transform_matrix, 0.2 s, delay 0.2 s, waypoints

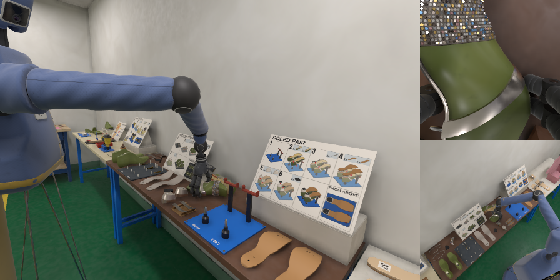R 841 39 27, 7 5 -100, -82 -57 -9, 88, tips 0 -57 177, 15 49 178, -15 57 177. Base. Camera 464 -1005 537, 36 91 -19, 93 -37 3
matrix: 0.569 -0.819 0.074 0.841 -0.822 -0.567 0.046 0.039 0.005 -0.087 -0.996 0.027; gripper: 0.088; thumb: 0.000 -0.057 0.177; index: 0.015 0.049 0.178; middle: -0.015 0.057 0.177
base: 0.000 0.000 0.000

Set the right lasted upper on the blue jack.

matrix: 0.568 -0.819 0.083 0.841 -0.823 -0.567 0.040 0.040 0.015 -0.091 -0.996 0.031; gripper: 0.073; thumb: 0.000 -0.008 0.164; index: 0.015 0.010 0.168; middle: -0.015 0.016 0.170
